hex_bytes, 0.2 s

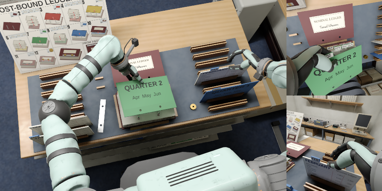R 337 958 460, -63 78 1, -12 -11 99, 14, tips 13 26 105, 18 52 105, 3 52 106. L 3 991 390, 72 35 -60, 25 -94 -24, 0, tips 17 -45 97, 19 -56 106, 1 -52 105. Base. Camera 1132, 1 95 33, 100 -1 0

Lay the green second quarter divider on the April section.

800800800800800800D338008008008008008008008008007E87F180D7A28178CFFFF800800800800800800800800800800800800
